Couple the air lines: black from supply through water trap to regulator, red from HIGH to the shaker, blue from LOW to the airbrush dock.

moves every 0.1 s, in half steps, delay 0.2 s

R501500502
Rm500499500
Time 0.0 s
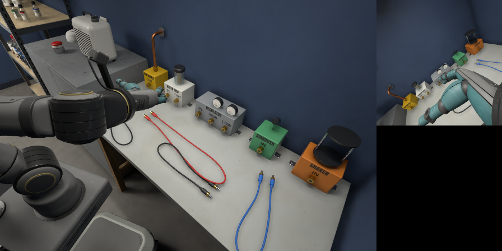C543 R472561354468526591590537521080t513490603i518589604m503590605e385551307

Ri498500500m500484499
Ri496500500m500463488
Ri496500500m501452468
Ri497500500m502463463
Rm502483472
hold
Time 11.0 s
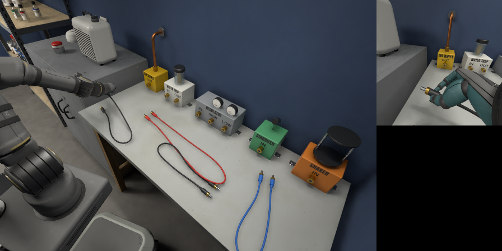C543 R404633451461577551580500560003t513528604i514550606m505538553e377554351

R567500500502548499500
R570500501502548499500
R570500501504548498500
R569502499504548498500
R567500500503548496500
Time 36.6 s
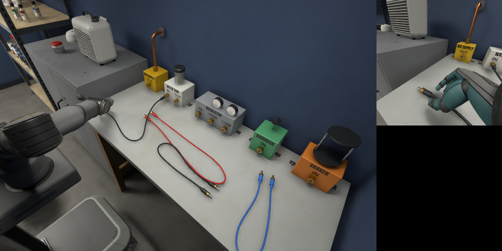C543 R400648438446578532550500586013t513521604i513558605m505536562e415579329

R481538543501520502500e444398638
R488530530e455434606
R496524515e474472564
R497524508e488490544
R498518505e496496527
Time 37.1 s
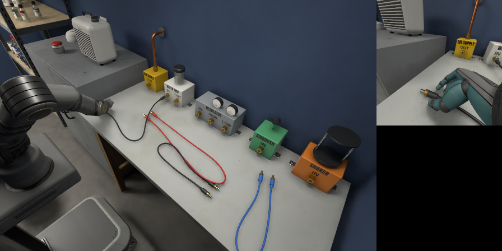C543 R397653444447577536557501582014t513520604i513558605m505536562e408565347

hold
hold
hold
R498504501i499500500
Rt498500500
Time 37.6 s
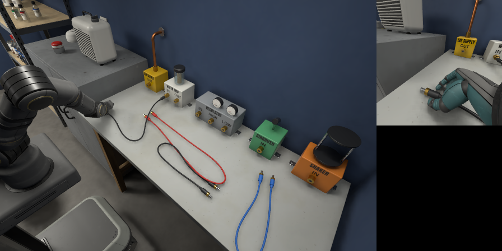C543 R396656445448577537558500581014t514520604i513558605m505536562e407564353

hold
R497506499
R497508499
hold
Rt497500500i499500500
R497508499
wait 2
Rt499504500i500496500
hold
Ri500495500
Rt499505500i500494500
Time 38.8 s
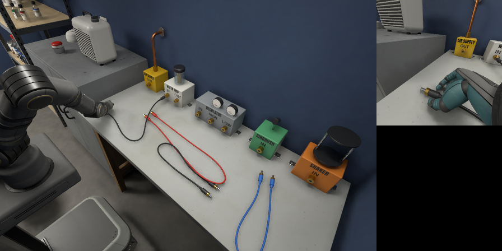C543 R396656445448577538558499581013t514521604i513558605m505536562e406563353

hold
Rt499504500i500493500
Rt499505500i500492499
Ri500491499
Rt499505500i500490499
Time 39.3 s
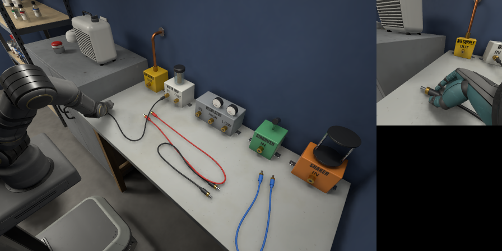C543 R396656445449577538559499581007t514526605i513556607m505536562e406563353

Rt499502500i500493499
Rt500508497i502488496m500500499
Rt501516494i503480492m500500497
R496510497t502522490i504475488
Rt501521491i503477489m500500497
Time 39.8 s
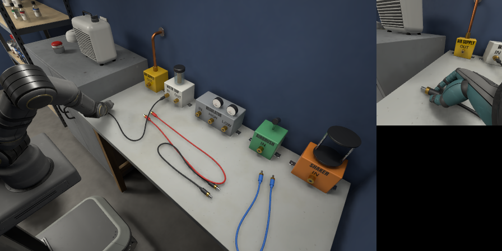C543 R396656445449577538559499581002t514529605i514552607m505536562e406563353

R496504497t501522491i503476490m500500497
R496496497t501521491
R497480499
R500462500i503476489m500500497
R500444500t501515495i501482493
